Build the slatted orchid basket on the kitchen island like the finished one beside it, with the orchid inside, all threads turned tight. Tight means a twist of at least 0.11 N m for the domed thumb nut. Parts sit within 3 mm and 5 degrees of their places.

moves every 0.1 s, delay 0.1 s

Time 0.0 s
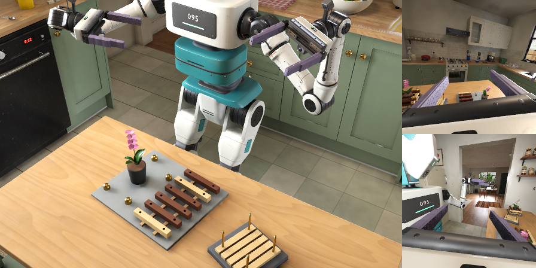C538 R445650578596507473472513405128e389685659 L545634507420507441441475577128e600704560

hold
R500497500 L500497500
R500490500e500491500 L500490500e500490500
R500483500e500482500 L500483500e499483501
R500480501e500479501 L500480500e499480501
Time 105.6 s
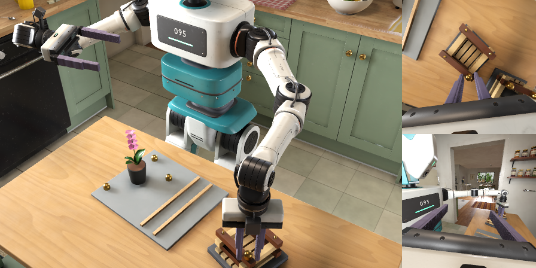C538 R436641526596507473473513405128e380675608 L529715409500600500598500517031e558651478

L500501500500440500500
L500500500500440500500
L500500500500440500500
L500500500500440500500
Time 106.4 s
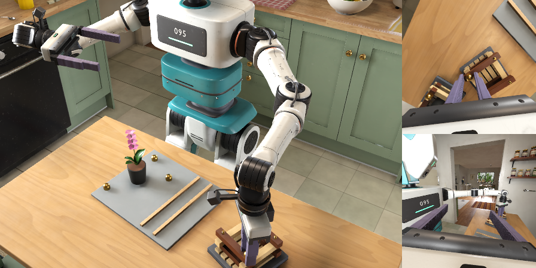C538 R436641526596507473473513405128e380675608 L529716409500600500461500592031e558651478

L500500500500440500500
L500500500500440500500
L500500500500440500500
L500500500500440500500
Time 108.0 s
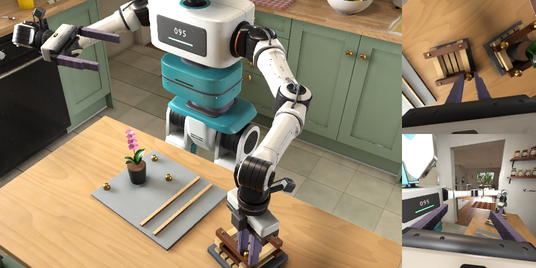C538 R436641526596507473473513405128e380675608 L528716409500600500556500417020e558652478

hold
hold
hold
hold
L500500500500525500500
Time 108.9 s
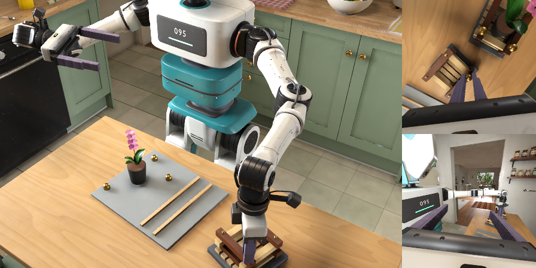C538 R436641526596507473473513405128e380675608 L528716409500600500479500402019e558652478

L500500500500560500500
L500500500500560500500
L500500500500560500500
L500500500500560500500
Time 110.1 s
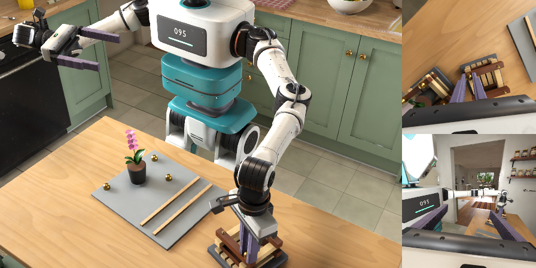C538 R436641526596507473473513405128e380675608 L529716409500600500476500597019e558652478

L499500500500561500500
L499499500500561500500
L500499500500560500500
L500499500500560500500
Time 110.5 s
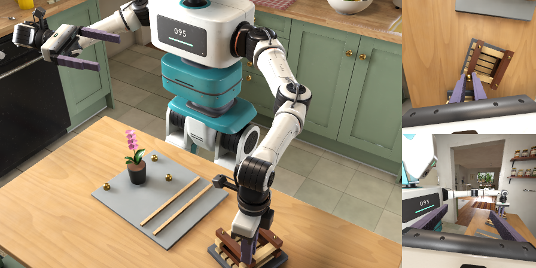C538 R436641526596507473473513405128e380675608 L529716409500600500561500579019e558651478

L500499500500560500500
L500499500500560500500
L500499500500556500512
L500499500500535500500
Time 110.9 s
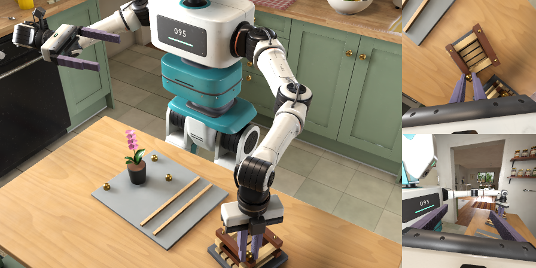C538 R436641526596507473473513405128e380675608 L529716409500600500600500503019e558651478

L500499500501513500500
hold
hold
hold
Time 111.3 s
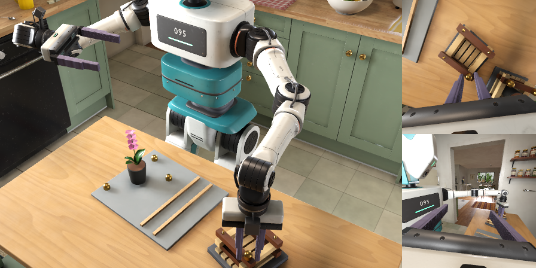C538 R436641526596507473473513405128e380675608 L529715409500600500600500492031e557651478

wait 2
L500501501500476500500
L500501501500453500500e504498500
L500500500500445500500
L500499499500444500500
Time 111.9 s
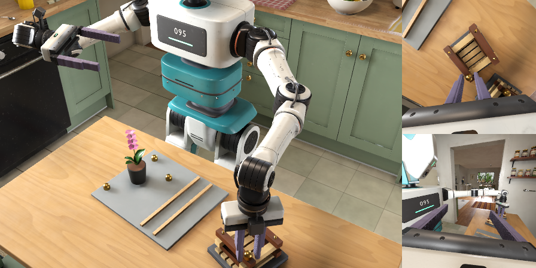C538 R436641526596507473473513405128e379675608 L529716409500600500593500536031e558651478

L500499500500443500500
L500500500500443500500
L500500500500444500500
L500500500500444500500
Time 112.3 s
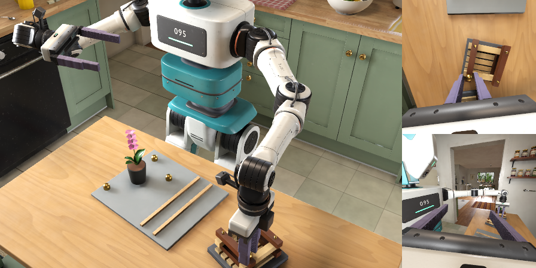C538 R436641526596507473473513405128e379675608 L529715409500600500535500594031e558651478

L500500500500444500500
L500500500500443500500
L500500500500443500500
L500500500500444499500
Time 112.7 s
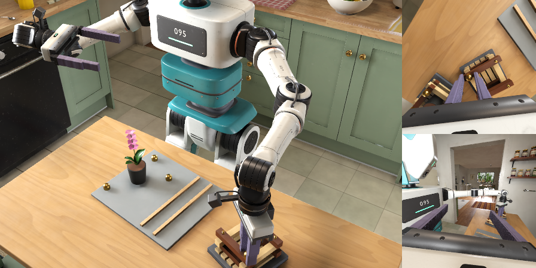C538 R436641526596507473473513405128e379675608 L528715409500600500453500588031e558651478

L500500500500444499500
L500500500500444500500
L500501500500444500500
L500501500500444500500
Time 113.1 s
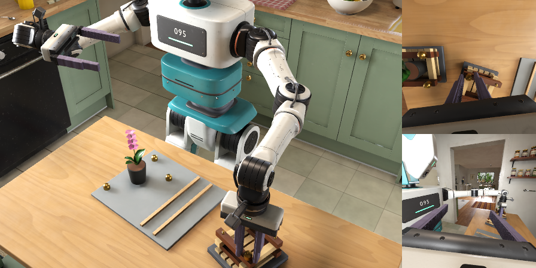C538 R436641526596507473473513405128e379675608 L528715409500600500403500524031e558651478

L500500500500444500500
L500499500500443500500
L500500500500443500500
Re500501500 L500500500500444500500e501497500
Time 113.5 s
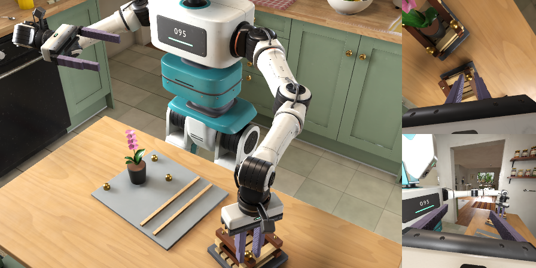C538 R436641526596507473473513405128e379675608 L528715409500600500418500443031e558652478

L500500500500444499500
L500499500500447499494
L500500500500467500500
L500500500500488500500
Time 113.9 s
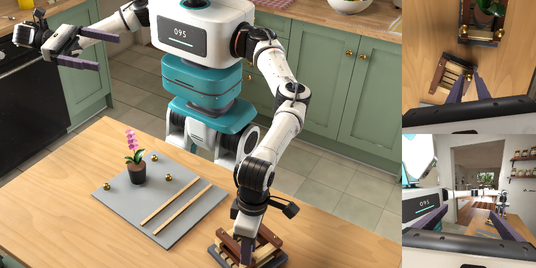C538 R436641526596507473473513405128e379676608 L528715409500600500475500403031e558651478

hold
L500500500500500500494
hold
L500500500500501500494
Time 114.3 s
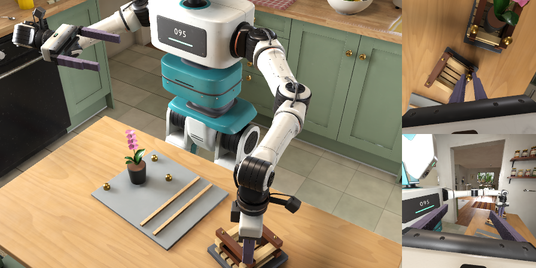C538 R436641526596507473473513405128e379676608 L528715409500600500486500401020e558651478

hold
L500500500500500500494
hold
hold
L500500500500523500500
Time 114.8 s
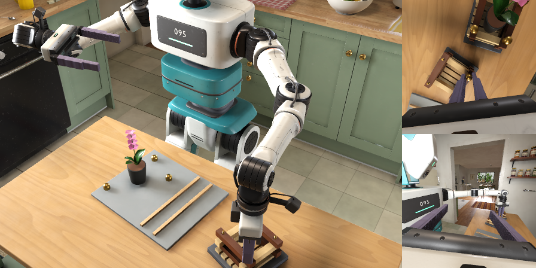C538 R436641526596507473473513405128e379676608 L528715409500600500485500401020e558651478

L500500500500545500500
L500500500500554500500
L500500500500555500500
L500500500500554500500
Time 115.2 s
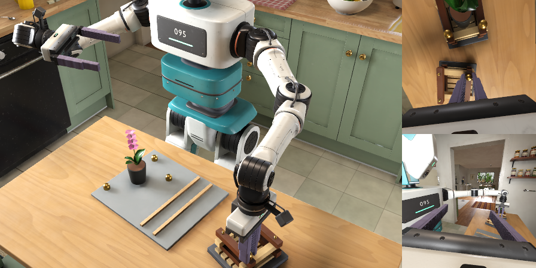C538 R436641526596507473473513405128e379676608 L528716409500600500422500437020e558651478

L500500500500554500500
L500500500500555500500
L500500500500555500500
L500500500500555500500
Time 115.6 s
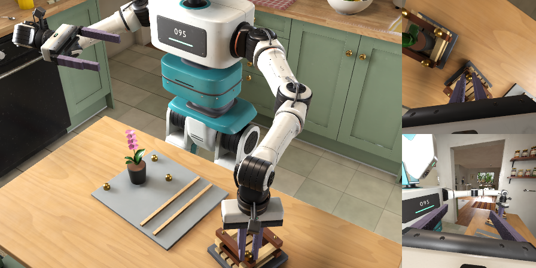C538 R436641526596507473473513405128e379676608 L529716409500600500401500513020e559651478

L500500500500555500500
L500500500500554500500
L500500500500554500500
L500500500500555500500
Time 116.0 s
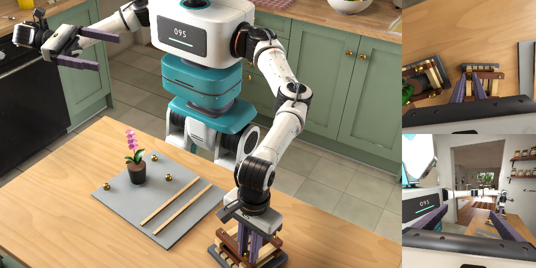C538 R436641526596507473473513405128e379676608 L529716409500600500442500581020e559651478

L500500500500555500500
L499500500500555500500
L499500500500555500500
L499500500500555500500
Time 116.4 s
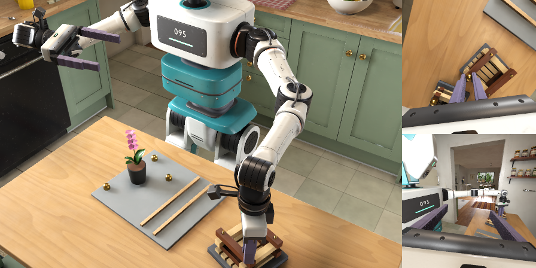C538 R436641526596507473473513405128e379676608 L529716409500600500520500598020e559651478

L500500500500554500500
L500500500500554500500
L500500500500551500500
L500500500500533500500
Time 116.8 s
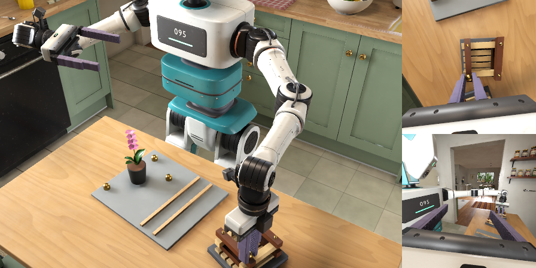C538 R436641526596507473473513405128e379676608 L529716409500600500584500555020e558651478

hold
L500500500500502500500
hold
hold
L500500500500517500500
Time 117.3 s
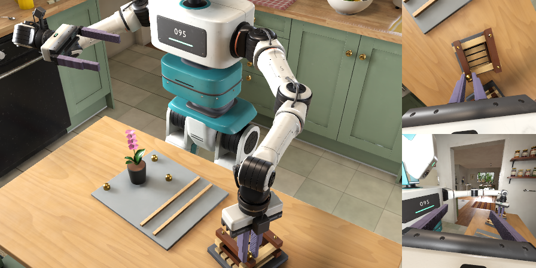C538 R436641526596507473473513405128e379676608 L529716409500600500589500546019e558651478

L500500500500530500500
L500500500500523500500
hold
hold
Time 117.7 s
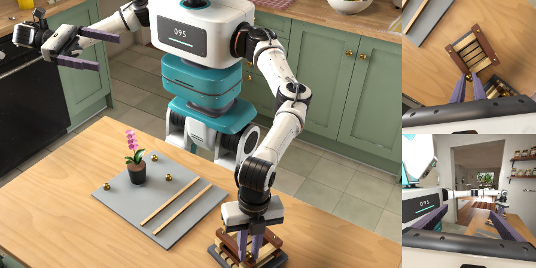C538 R436641526596507473473513405128e379676608 L529716409500600500598500518020e558651478

hold
hold
L500500500500500500513
hold
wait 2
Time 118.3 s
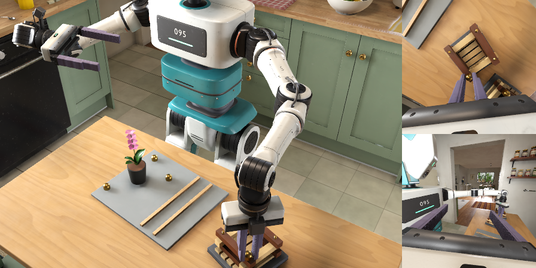C538 R436641526596507473473513405128e379676608 L529716409500600500598500518032e558651478

hold
hold
L500495500
L500487500
L496482504498499500504
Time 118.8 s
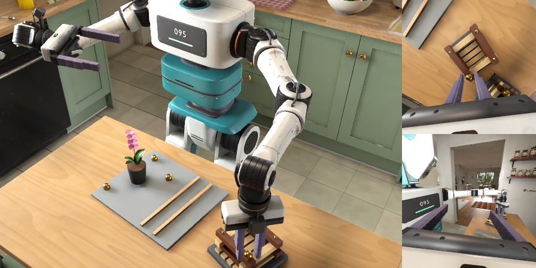C538 R436641526596507473473513405128e379676608 L528713409500600500598500518032e558650478

L491481512495496501500
L487482519492494502500e539493510
L483486526490492503500
L478493532490490505500
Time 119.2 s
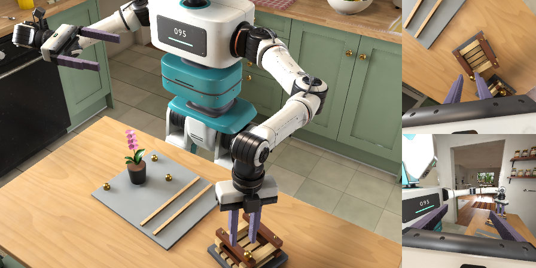C538 R436641526596507473473513405128e380675608 L523706417498599488597505526036e572647482

L474497537490489506500
L470498543492487507500
L467500549495486508500
L466502552498486508500
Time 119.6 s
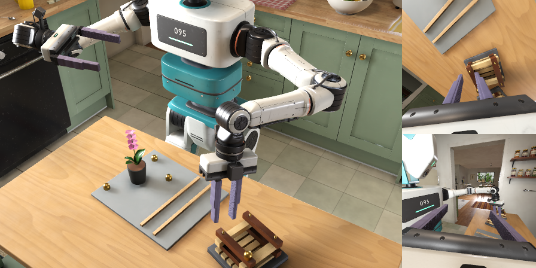C538 R436641526596507473473513405128e380675608 L511705435492596474589519542036e582649486

L467503552501486508500
L466503553504486507500
L466504554506486505500e481498492
L467505554509486504500
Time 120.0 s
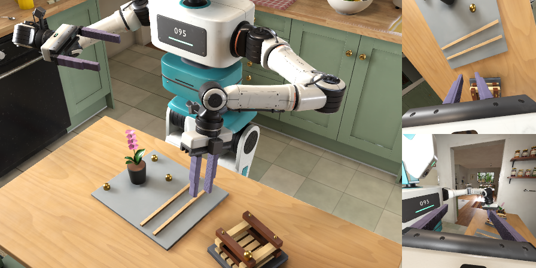C538 R436641526596507473473513405128e380676608 L496706458488596475576525560036e578649484

L469504554511486502500
L469506554512486500500
L470509554512485497500
L472512551512486495500
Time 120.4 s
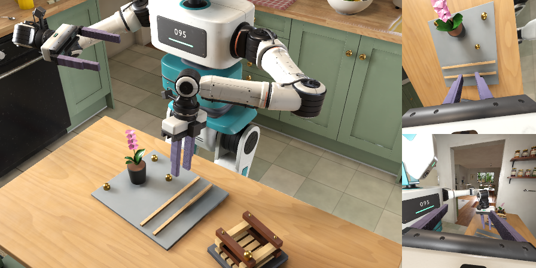C538 R436641526596507473473513405128e379676608 L483709481492599489561514578036e562650479

L477516543511488494500e458504494
L485523530508491496500e472507498
L491526517504495498500
L496522507
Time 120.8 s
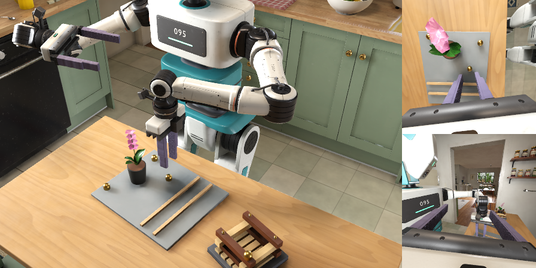C538 R436641526596507473473513405128e379676608 L475718495500600499550500587036e548653477

L499515502
L500507500
hold
hold
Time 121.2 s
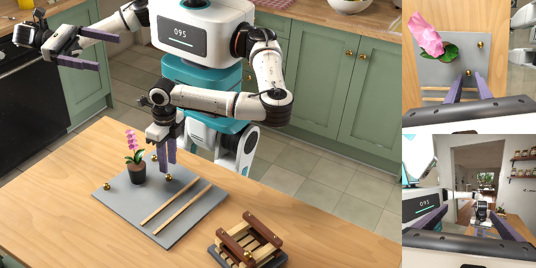C538 R436641526596507473473513405128e379676608 L475722495500600500550500587036e548655477

L500500500
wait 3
L500507500
L501514499
L501521499
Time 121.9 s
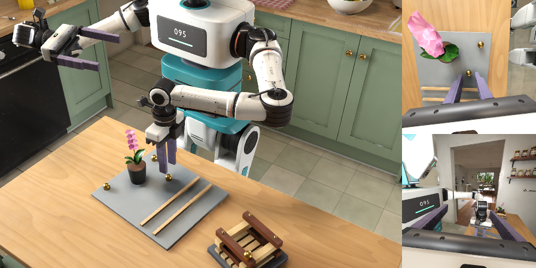C538 R436641526596507473473513405128e379676608 L475724495500600500550500587036e548656478

L500524499
L500520500
L500514500
L500507500500500500500
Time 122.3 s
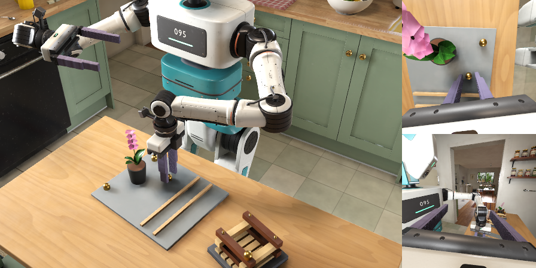C538 R436641526596507473473513405128e379676608 L475733495500600500550500587036e548660478

hold
hold
L500500500500500500464
hold
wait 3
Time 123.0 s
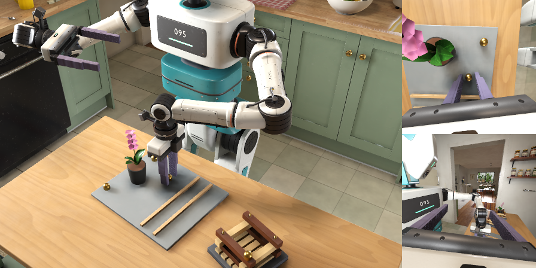C538 R436641526596507473473513405128e379676608 L475734495500600500550500587032e548660478

hold
hold
hold
L500491500
L500481499500498500500
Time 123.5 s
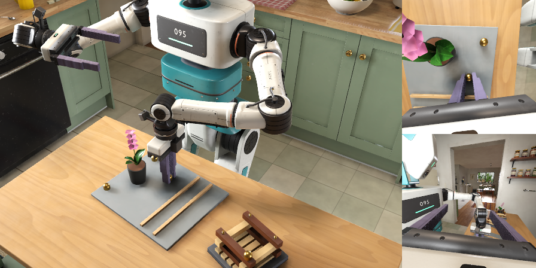C538 R436641526596507473473513405128e379676608 L475734495500600500550500587020e548660478

L502471494499490501500
L505466489498481502500
L509471482497472504500
L511480478496465506500
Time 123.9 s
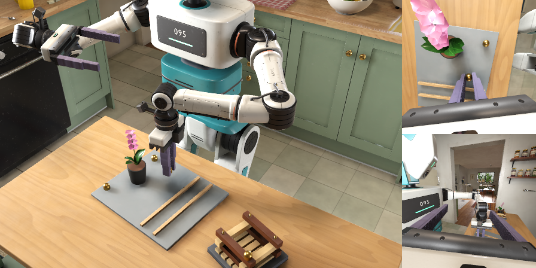C538 R436641526596507473473513405128e379676608 L476721492498600497532503595020e553654478

L512486475497461506500e525491502
L512489475498461506500
L512490476498461506500
L512491476498461507500
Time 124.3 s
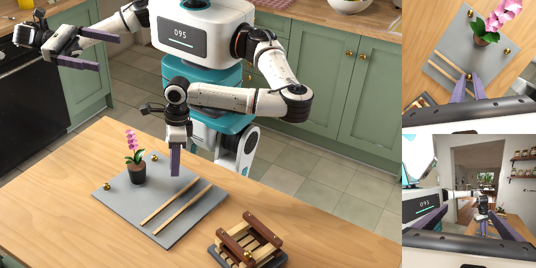C538 R436641526596507473473513405128e379676608 L481716482492599491481507598020e561652479

L513492475499461507500
L513493474500461507500
L513493474501461507500
L514493475501461507500
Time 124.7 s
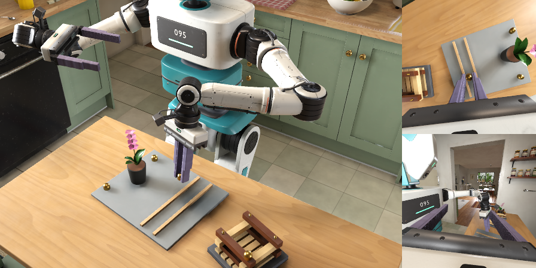C538 R436641526596507473473513405128e379676608 L488712470489598484424502565020e571652481

L514493475501460507500
L514494475502461507500e512497504
L514493475503461508500e511496504
L514493476503461507500
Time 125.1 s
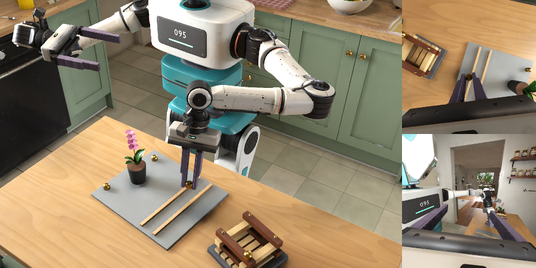C538 R436641526596507473473513405128e379676608 L494709459489597480401491512020e576651483

L514493476504461506500
L514494476505461506500
L515494476505461506500
L515494476505461505500
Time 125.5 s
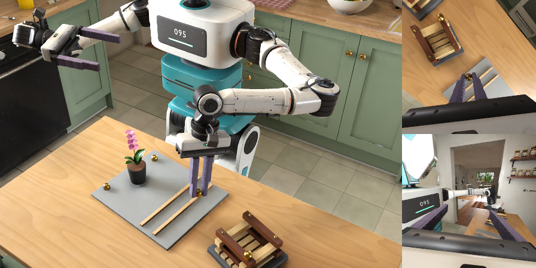C538 R436641526596507473473513405128e379676608 L499706450491598481409484461020e577651483

L515495477505461504500
L514496477506461504500
Re500500500 L514496477507461503500e492495497
L514498478508462502500
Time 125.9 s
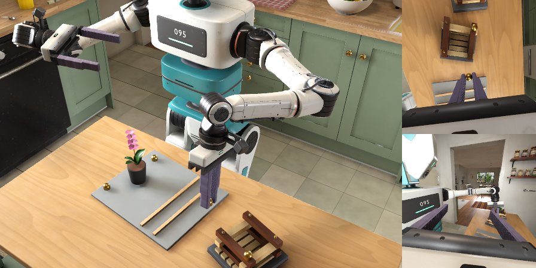C538 R436641526596507473473513405128e379676608 L507704439495599486455485412020e575650483

L514499478508463500500
L513503480508465499500
L511511484506471499500
L509518488504478499500
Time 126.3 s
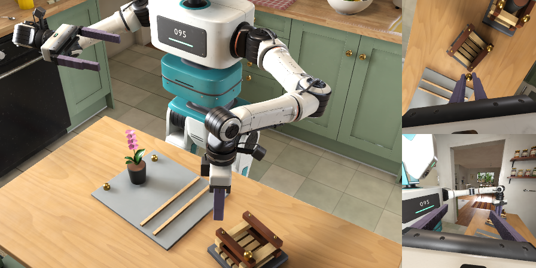C538 R436641526596507473473513405128e379676608 L512704430499600497507497400020e568650480

L505519493502488499500
L501516497500496499500
L500510500
hold
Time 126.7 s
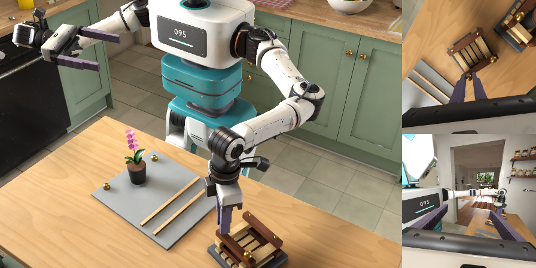C538 R436641526596507473473513405128e379676608 L514712427501600500523500403020e567653480

hold
hold
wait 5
L500501500
L500502500
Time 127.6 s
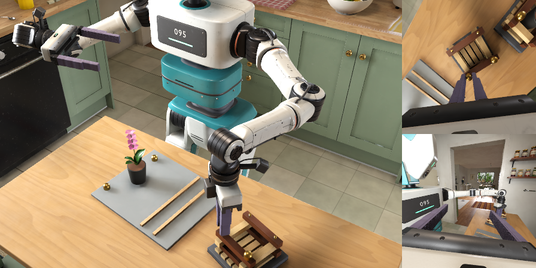C538 R436641526596507473473513405128e379676608 L514712427501600500523499403020e567653480

L500503501501500500500
L500503501
L499503500
L500504500
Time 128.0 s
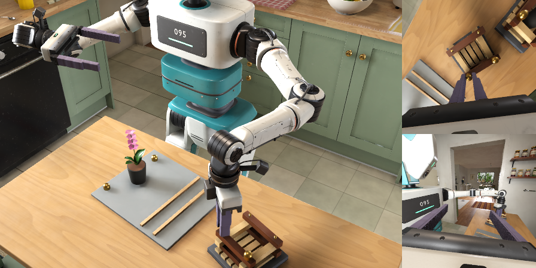C538 R436641526596507473473513405128e379676608 L514714427500600501523500403020e567653480

L500505500
L500505500
hold
hold
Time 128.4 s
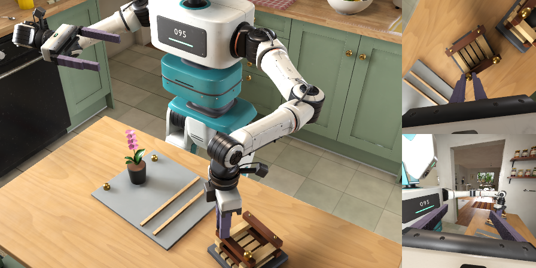C538 R436641526596507473473513405128e379676608 L514715427500600500523500403020e567654480

L500501500500525500500
L500501500500550501500
L500501500500559501500
L500501500500559500500
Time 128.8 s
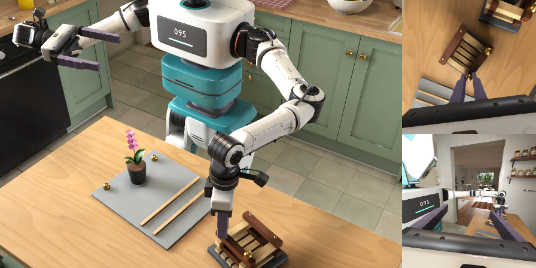C538 R436641526596507473473513405128e379676608 L514715427500600500476500403020e567654480

L500501500500560500500
L500501500500560500500
L500501500500560500500
L500501499500560500500e501495500
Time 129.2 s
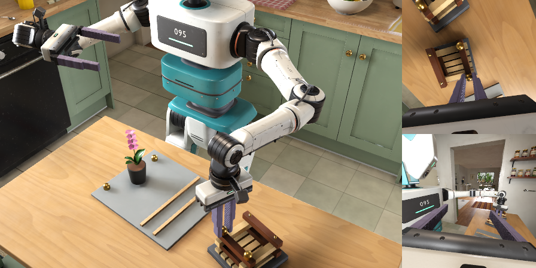C538 R436641526596507473473513405128e379676608 L514715428500600500405500469020e567654480

L500501499500560500500
L500501499500560500500
L500501499501560500500
L499501499501560500500
